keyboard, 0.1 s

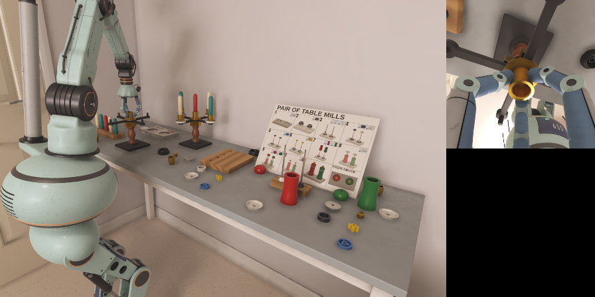R -463 303 1341, 0 100 1, 67 1 -75, 23, tips 0 -19 146, 18 9 145, -16 11 145. Base. Camera 475, 1 33 94, 100 -3 0

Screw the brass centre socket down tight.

> e2 x15 middle 0 -1 0
